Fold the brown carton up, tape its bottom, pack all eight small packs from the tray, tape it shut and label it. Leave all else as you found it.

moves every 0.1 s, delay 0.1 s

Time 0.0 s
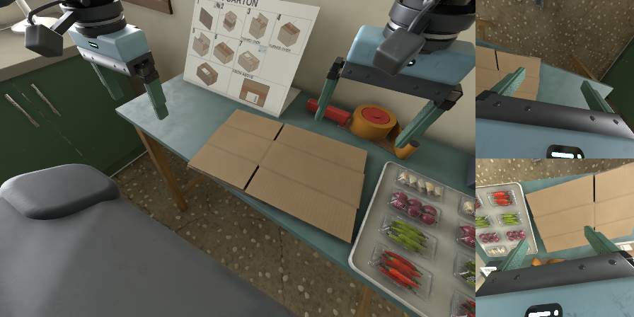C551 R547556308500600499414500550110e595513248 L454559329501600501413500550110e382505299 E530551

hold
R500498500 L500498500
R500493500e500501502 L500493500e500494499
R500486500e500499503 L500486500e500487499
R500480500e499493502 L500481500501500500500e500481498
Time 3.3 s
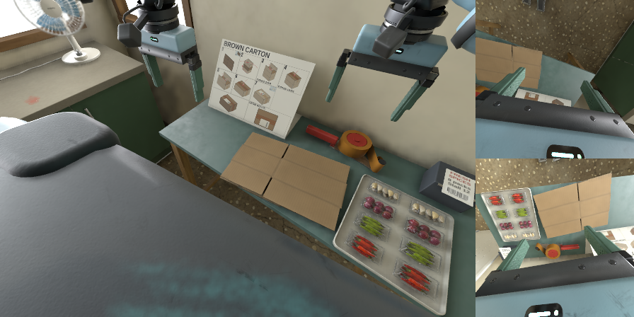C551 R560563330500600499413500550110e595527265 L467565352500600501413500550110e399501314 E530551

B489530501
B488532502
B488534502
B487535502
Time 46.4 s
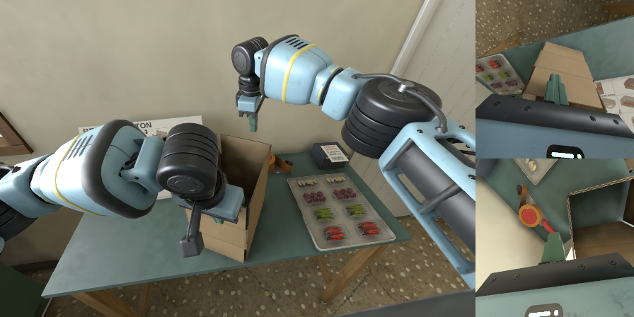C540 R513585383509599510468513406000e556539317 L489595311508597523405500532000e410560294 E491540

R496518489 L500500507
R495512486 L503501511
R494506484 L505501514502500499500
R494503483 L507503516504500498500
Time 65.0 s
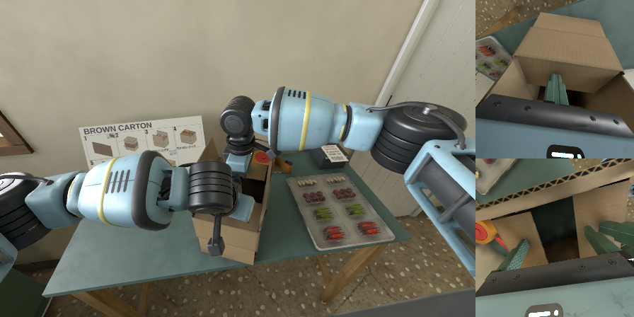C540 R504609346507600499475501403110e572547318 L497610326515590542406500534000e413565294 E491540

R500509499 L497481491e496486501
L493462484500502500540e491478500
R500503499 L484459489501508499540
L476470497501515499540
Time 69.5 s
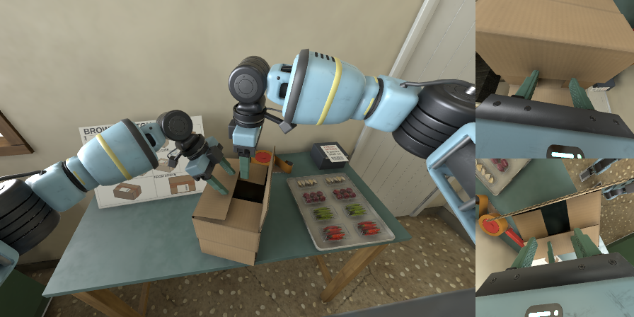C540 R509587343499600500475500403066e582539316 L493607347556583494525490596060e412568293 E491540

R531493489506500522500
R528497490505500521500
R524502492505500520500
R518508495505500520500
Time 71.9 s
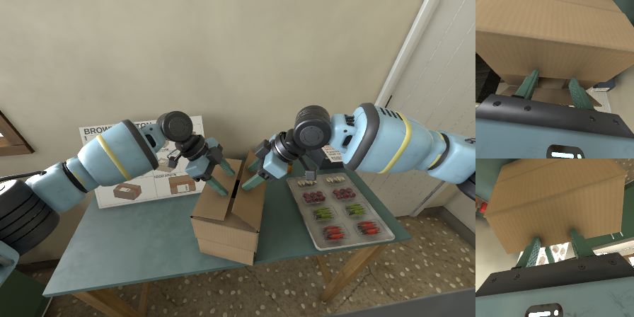C540 R506600343445582514475499403060e608557305 L492607347555583494525490596060e411569293 E491540

R497520502
R499520502
R501516501 L498500501
R504499500 L494485502
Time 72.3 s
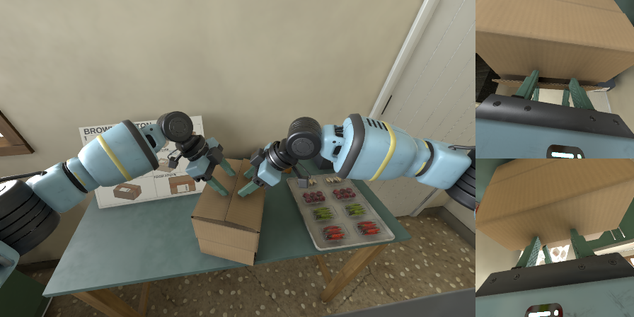C540 R504606343445582514475499403060e606560306 L493607347556583494525490596060e411569293 E491540

R508481499 L491469503
R509470498e506482498 L490464503
R508468498 L491468502500498500530
R508468498 L491475500499494499500
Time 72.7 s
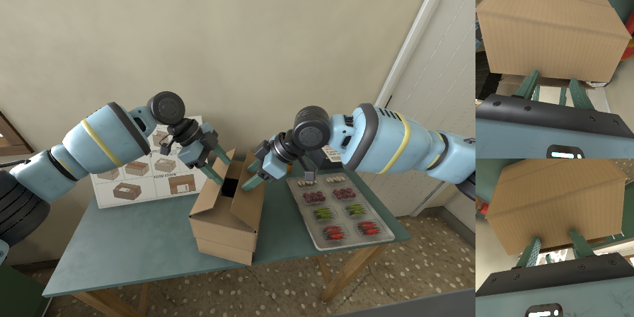C540 R507599343445582514475500403060e608557305 L490596347555583494525490596060e410563294 E491540

R507471501500499498500 L491481497499490499500
R504482516499495491500 L490487494499485499500e478492491
R502493531499490484500 L489490492499480499500
R501499537499488481500 L487493491498476498500
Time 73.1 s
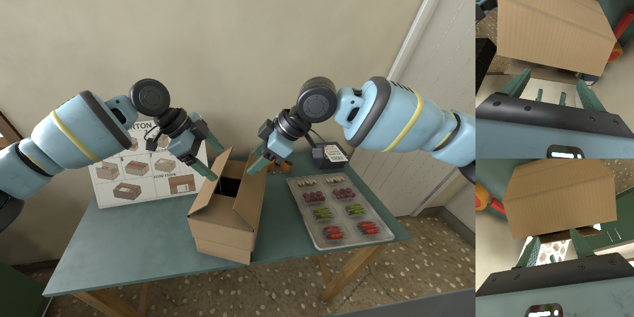C540 R509587347452587511480501402060e606550306 L485587346556583504506491599090e403559292 E491540

R501500538499487480500 L487496490498474498500
R502498538499487480500 L488497490498475498500
R503498538499488480500 L489498490498476498500
R503499536500489481500 L490499491498479499500
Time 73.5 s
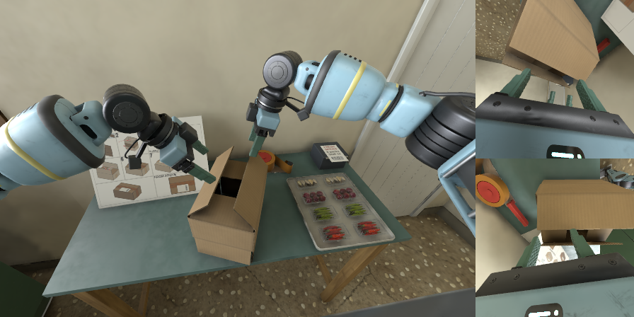C540 R510587364478598502501502400060e586544315 L480585342553581524468493594090e392558285 E491540

R502499533500490483500 L490499492499481499500
R502498525500493487500 L490498492499481499500e489493493
R501499512500496493500 L489498490498479499500e490492493
R501500503501499498500 L489498490498477498500
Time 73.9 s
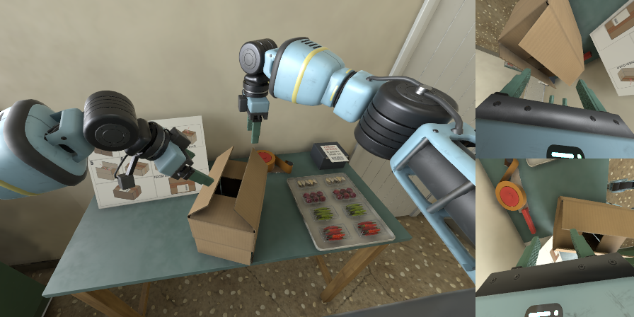C540 R511586376499600499514499401060e563539317 L475584337544581538440495580090e386556281 E491540

L489498489498476498500
L487500489498476499500
L486499490498477499500
L487499489498477499500
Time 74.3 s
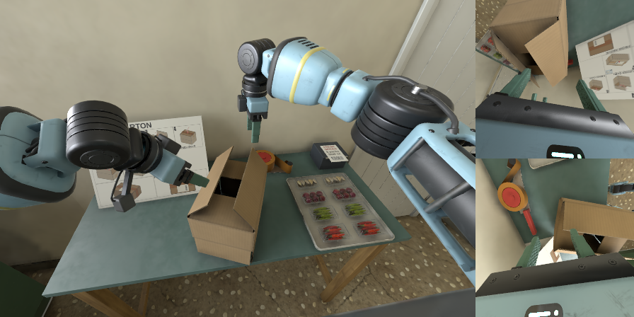C540 R511586376500600500514500401060e561539318 L470583333529581550415498553090e383554279 E491540

L487499488498476499500
L490499491498481499500
L495500496499491499500
hold
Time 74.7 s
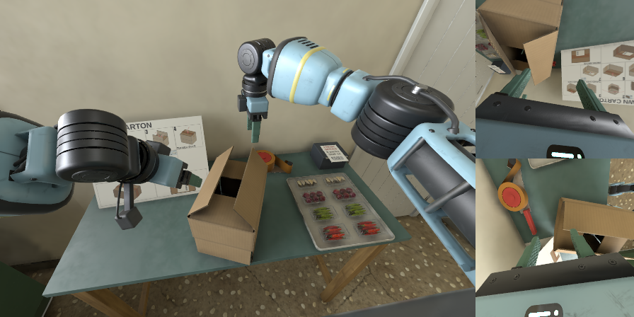C540 R511586376500600500514500401060e561539318 L465582329515582556403500526090e384553280 E491540

hold
L500500500
B504500500
B515500500
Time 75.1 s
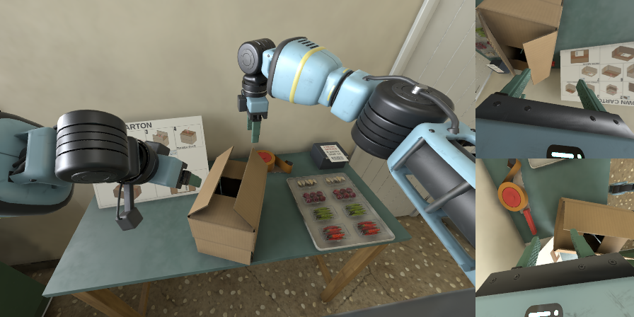C540 R511586376500600500514500401060e561539318 L465582329515582556403500525090e384553280 E491540

B530499500
B543499500
B551499501
B552499501
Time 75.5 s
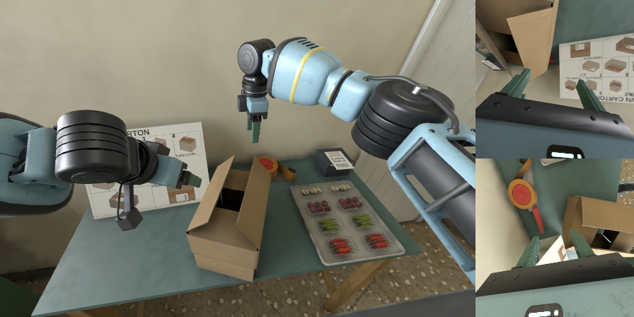C540 R511586376500600500514500401060e561539315 L465582329515582556403500525090e384553277 E491540

B545499500
B533499500
B517500500
R501498496
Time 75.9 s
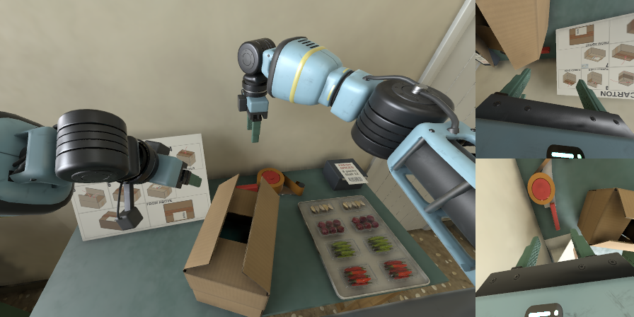C541 R511586376500600500514500401060e561539315 L465583328515582555403500525090e384553278 E491540

hold
hold
hold
hold
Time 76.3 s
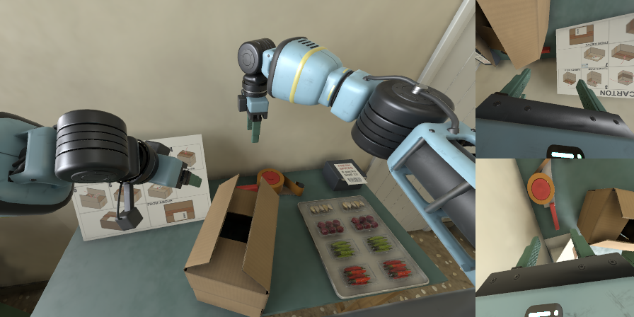C540 R511585376500600500514500401060e561539318 L465582329515582556403500525090e384553281 E491540

hold
hold
hold
hold
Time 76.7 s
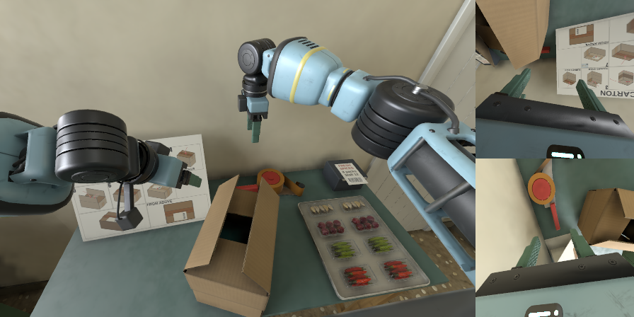C540 R511586376500600500514500401060e561539318 L465582329515582556403500525090e384553280 E491540

R500504501
R500524501
R501545501
R502555501
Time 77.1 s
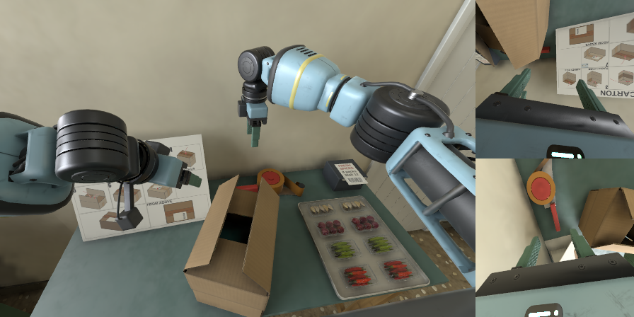C540 R511593376500600500514500401060e562541318 L465582329515582556403500525090e384553280 E491540

R502554501
R501554501e499525499
R501555501e495524498
R501554501e492526497
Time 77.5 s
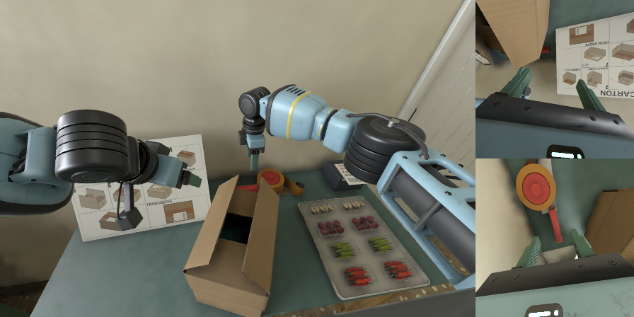C540 R512614377500600500514500401060e562554318 L465582329515582556403500525090e384553280 E491540

R501554501e489528496
R501550501e487527496
R501546500e485525495
R501540500e483522494
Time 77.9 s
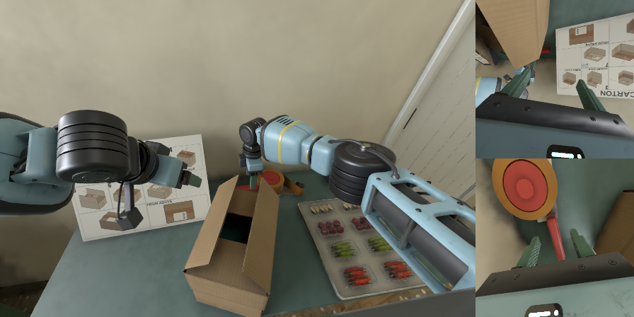C540 R512640377500600499514499401060e557566316 L465583329515582555403500525090e384553280 E491540

R500535500e480519493
R500528500e481515493
R500520500500499499460e484511495
R500510501500499499460e491506497
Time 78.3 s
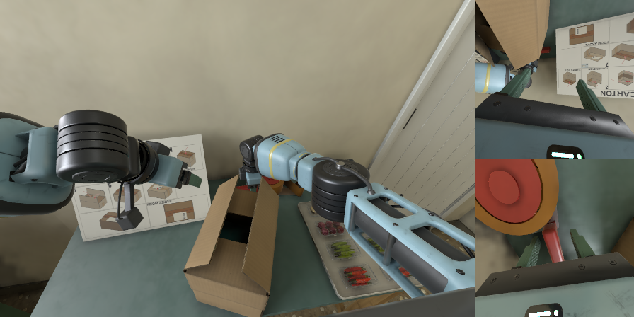C540 R513654377500600499514500401060e549574313 L465583329515582556403500525090e384553280 E491540

R500504500500500500460e498502499
R500499501501500500460e501499499
R500499500501500500470
hold
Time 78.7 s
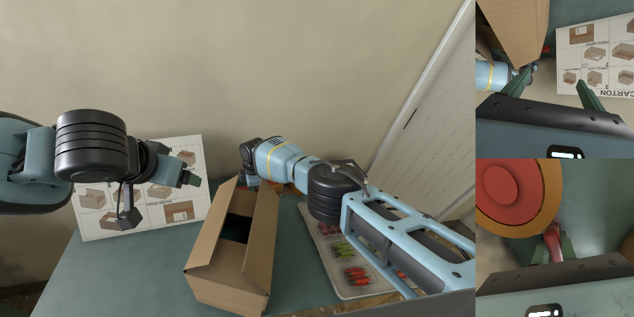C540 R513656377500600500515500401022e547576313 L465582329515582556403500525090e384553280 E491540

R499499500
R499490500
R499478501
R501460502
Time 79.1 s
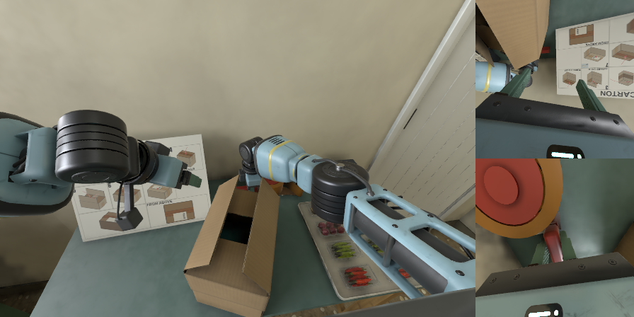C540 R512655376500600500515500401022e549575313 L465583329515582555403500525090e384553280 E491540

R501447500
R501440500
R500439500e514467506
R500439500e509466505
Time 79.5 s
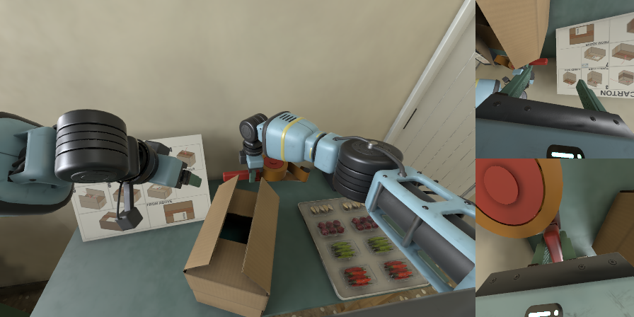C540 R512631377499600500515500401022e559565317 L465582329515582556403500525090e384553280 E491540

R500439500e506467503
R500438500e503468502
R501438500e500468500
R500438499e496469499
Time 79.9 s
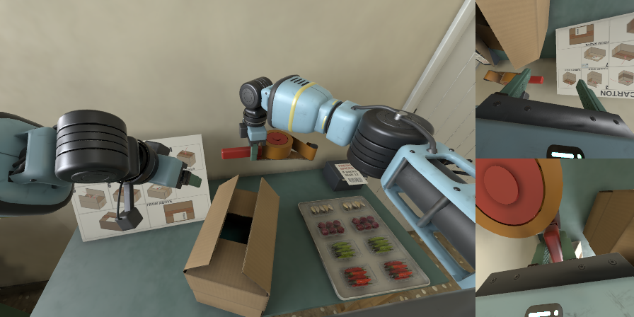C540 R512608377499600500515500401022e563550318 L465582329515582555403500525090e384553280 E491540

R500442500e493471498
R500466499e494482498
R500488500e497493499
Re498499500
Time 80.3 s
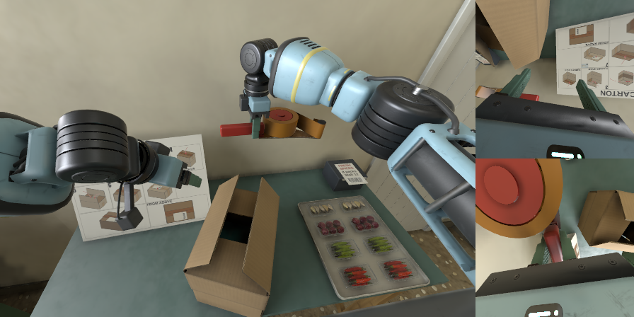C540 R513586377499600500515500401022e562540318 L465583329515582556403500525090e384553280 E491540

hold
hold
hold
hold
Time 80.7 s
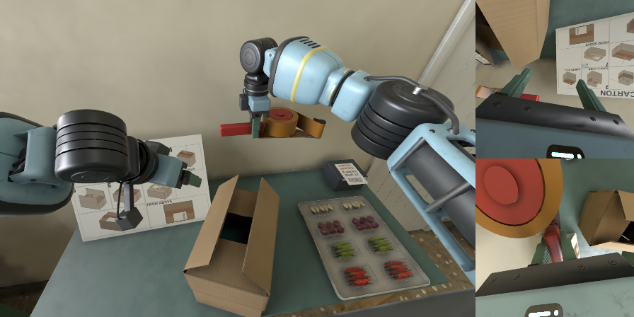C540 R512586377499600500515500401022e561539318 L465582329515582556403500525090e384553280 E491540

hold
R500499499
hold
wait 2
B497498500
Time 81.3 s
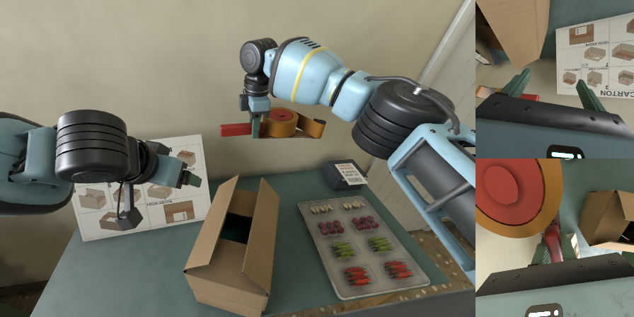C540 R512586377499600500515500401022e562539318 L465582329515582556403500525090e384553280 E491540

B488493500
B476485499
B465478499
B457472499
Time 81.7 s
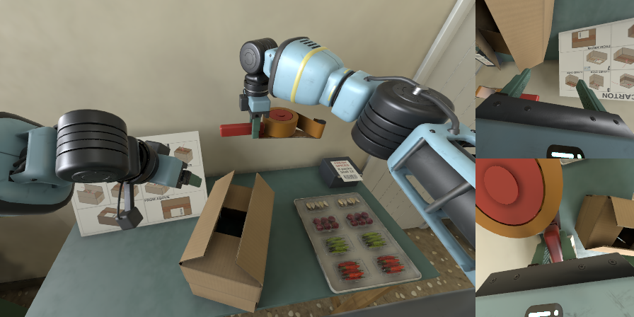C541 R513586376500600499515499401022e561539318 L465583328515582555403501526090e384553280 E492540

B452469499
R501499500 B450469499
B453471499
B459475499
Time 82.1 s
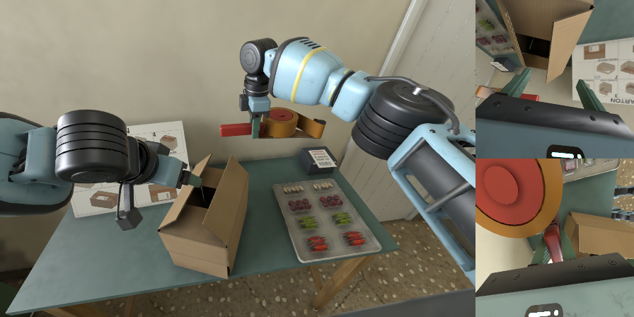C540 R512586377499600500515500401022e559540320 L465582329515582555403500525090e382553282 E491540

B468480499
R498500502500500498500 B479487499
B491494499
hold
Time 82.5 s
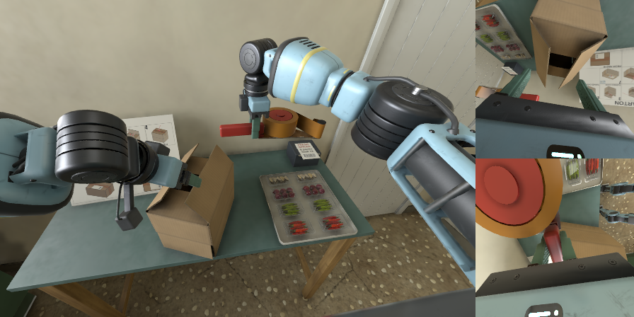C540 R512585377500600500515500401022e560540319 L464582329514582556403500525090e383553281 E491540

R498500503
hold
hold
hold
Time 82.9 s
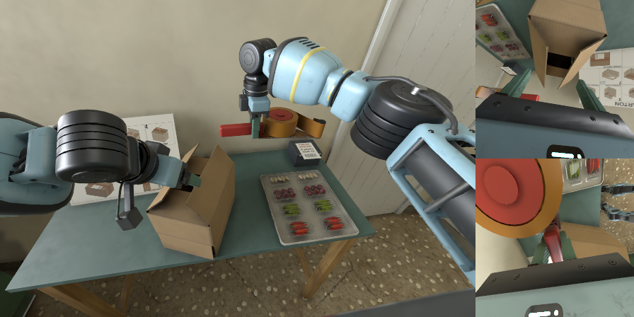C541 R512586377500600499515499401022e561539317 L465583329515582555403500525090e384553279 E491540

hold
hold
R495490505501502509500
R492481509501504519500
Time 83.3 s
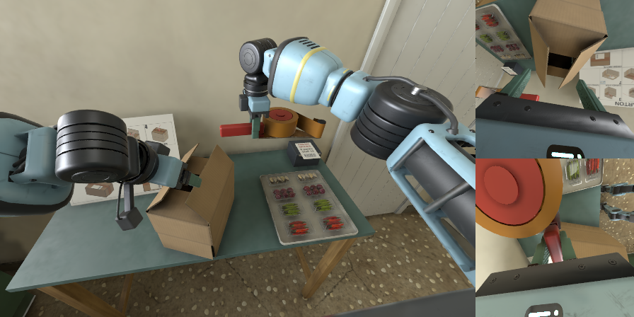C540 R512586377500600500515500401022e561539318 L465582329515582555403500525090e384553280 E491540

R492478510502505523500
R491479510502505523500
R490478511502504523500
R490477511502504523500
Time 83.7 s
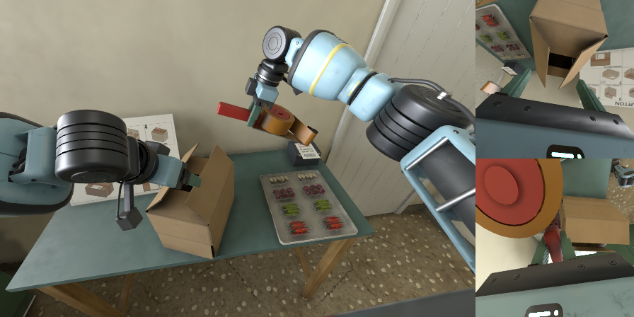C540 R508576382464593503506505400022e569541318 L465582329515582555403500525090e384553280 E491540

R491476511501504524500
R492476511501505524500e515509498 L500502499
R493476511501505523500e514510498 L497514498500499500500
R492476511502505523500e511513499 L493527498500498500500
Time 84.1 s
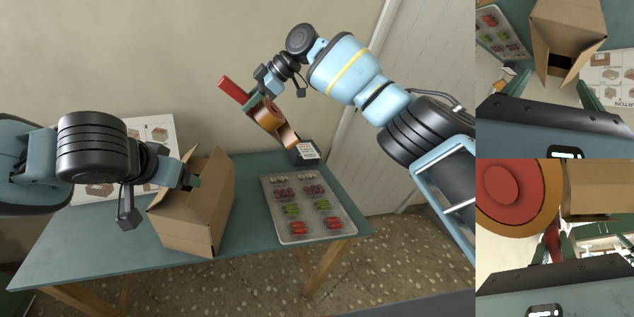C540 R504567387433573508497508400022e576546317 L465583329515582556403500525090e384553280 E491540

R492477511502505523500e509516499 L494532498500498500500
R492473511502504523500e507515498 L498528499500499500480
R494473512501504525500e503517498 L500525499
R493474513501505526500e500521498 L501522500500500500466
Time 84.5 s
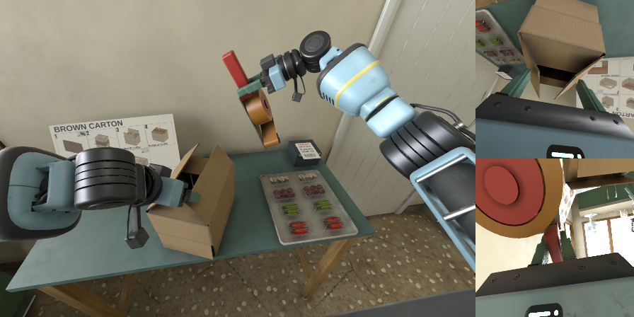C540 R501557391414549513489507401022e580552317 L463595328513582556403500523090e382560277 E491540

R489475512502505525500e495521498 L501518501
R486481511501505523500e490520499 L500517501
R483489510500504518500e486517500 L499516501
R480499508500503512500e482514501 L499516501
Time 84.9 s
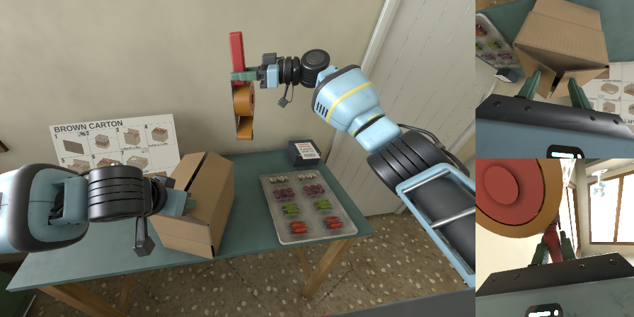C540 R495546397403509521479502402022e577561317 L463603329513582556403500523055e382564277 E491540

R470513505501501506500e476512501 L500517501499500500500
R462521503501500503500e470508501 L500515501
R462530501e470510499 L500512501
R468534500e475512497
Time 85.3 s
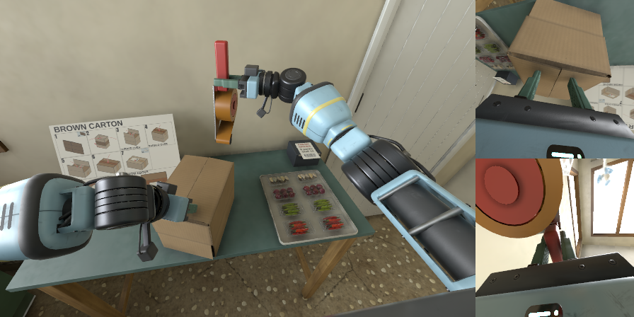C540 R481553399403500523477500403022e566566317 L463608329514582556403500523055e382567276 E491540

R481539497e487518495
R492541493e497524493
R497534492e503523492
R497523491e505518494
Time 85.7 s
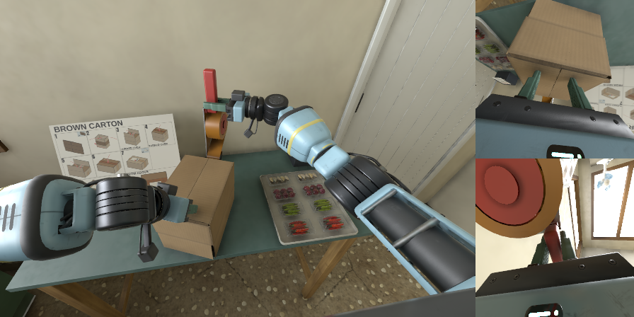C540 R474571397403500523477500403022e559574315 L463608329513582556403500523055e382567276 E491540

R497513489e510515494
R497504487e513513495
R497499487e513510495
R497500488e511508496
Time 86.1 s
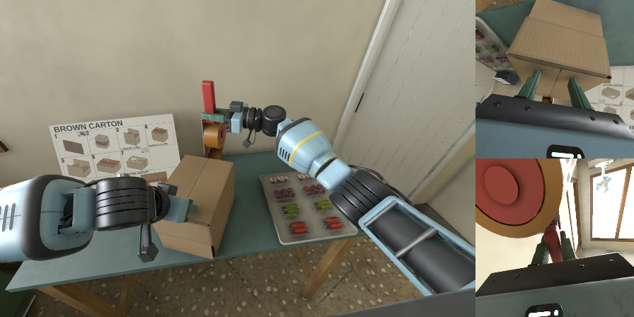C540 R473575392403500523477500403022e563581312 L463608328513582556403500523055e382567276 E491540

R499499493e507504497
R499500496e502501499
hold
hold
R498497498
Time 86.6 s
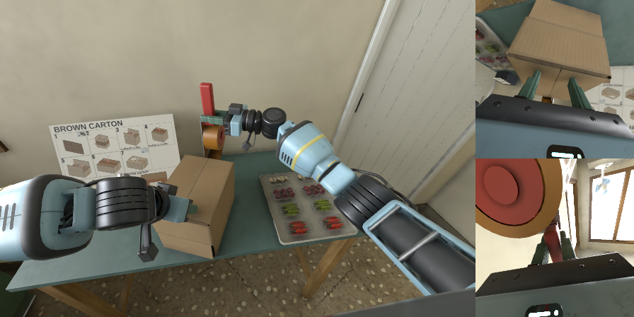C540 R473575389403500523477503403022e566584311 L463609329513582556403500523055e382567276 E491540

R498493497
R498486498
R499482498
R499480498
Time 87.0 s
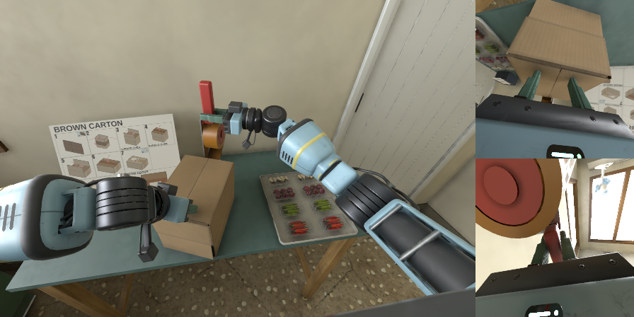C540 R472573389403501523477504403022e567583311 L463609328513582556403500523055e382567276 E491540

R498480499
R498480499
R498480498
R499482498e504489503
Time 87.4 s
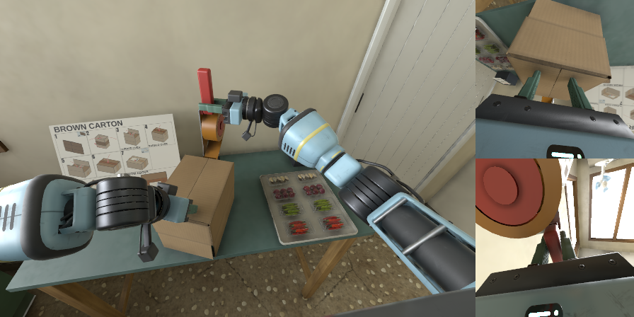C540 R472565389403501523477503403022e568579313 L463609329513582556403500523055e382567276 E491540

R499483498e504490503
R498490495e505496501
R497497492500500501500e507502499
R497501488501500501500
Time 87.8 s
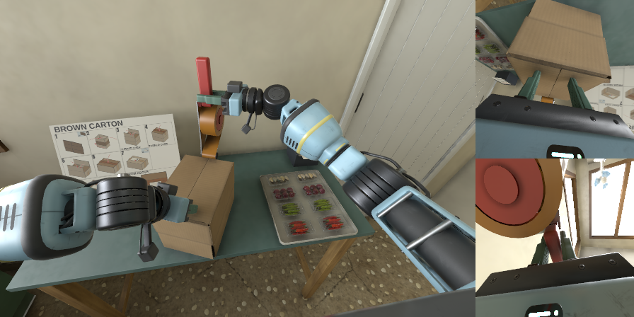C540 R472559388403501523477500403022e569575314 L463609329513582556403500523055e382567276 E491540

R497503486502500500500
R497503491
R499503497
hold
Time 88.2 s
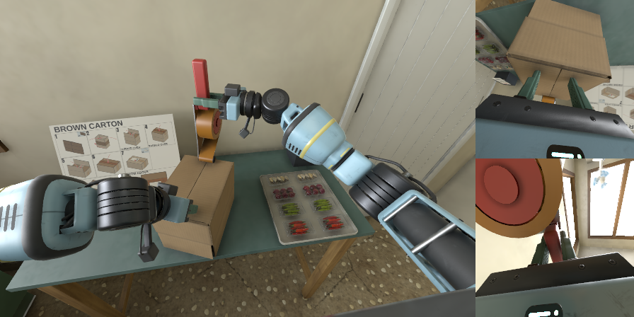C540 R470559382403500523477501403022e573577313 L463609329513582556403499523056e382567276 E491540

hold
R498504495
R497504489
R496504485
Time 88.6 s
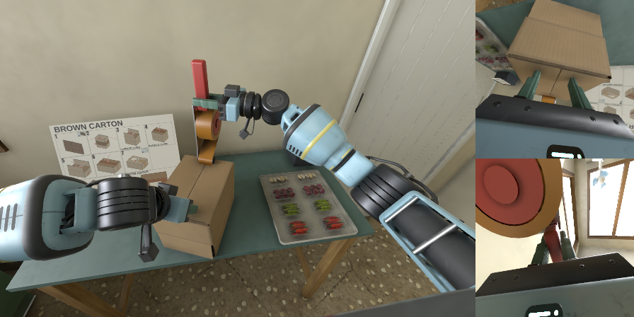C540 R470559380403499523477502403022e574578313 L463609329513582556403499523055e383567276 E491540

R495504483
R495504483
R495504482 L499502501499501499500
R495504482 L496492502499509500500
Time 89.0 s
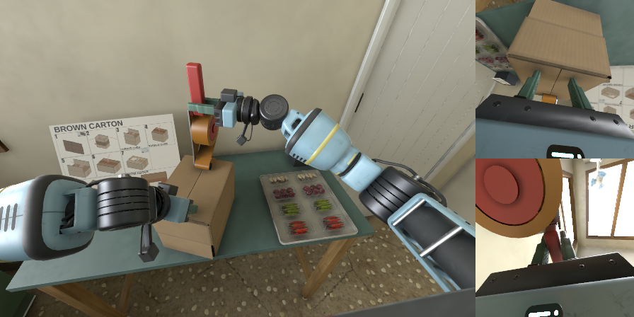C540 R468559373403499523477502403022e578579312 L463609329513582556403499523055e383568276 E491540

R495503483e511495499 L492482504499518500460
R495503483 L490482509500523500460
R496503484501500499500 L489491514500526500460
R497503485501500499500 L488497517500527500463
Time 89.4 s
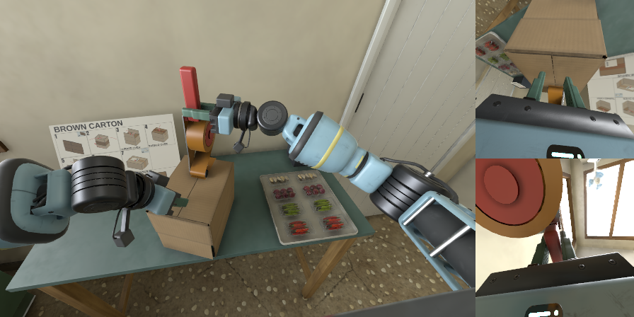C540 R466559365403499523477501403022e583577311 L460603331527582549413500549030e377563271 E491540

R497503486502500499500 L487498518501527500500
R496503486 L487499518501527500500
R496503485 L487500518501526500500
R496503485 L488501516501524500500
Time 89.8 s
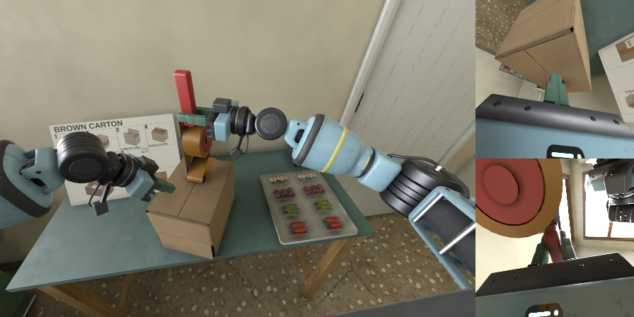C540 R465559358403500523477503403022e586573312 L454603339545582534440500580000e373560268 E491540

R496503486502500499500e507480503 L490504512501521500500
R495502485e506469504 L494510507500514500500
R495502484501499499500e505455505 L497515503500506500500
R496502484e502450504 L498516501
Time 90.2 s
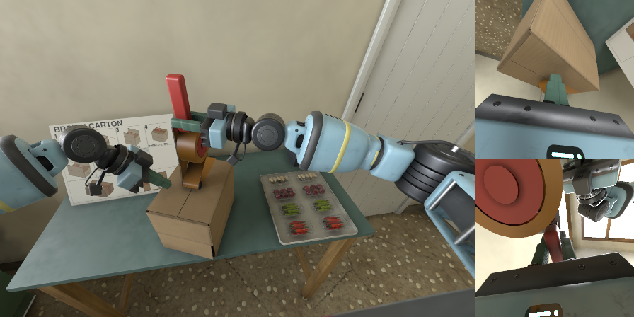C540 R463559352403500523477504403022e589563313 L450605343554582521462501593000e375562270 E491540

R497502485501500499500e499457502 L499517500
R496502482502500499500 L500510500
R494502478502500499500 L500508500500500501500
R494502478502500499500
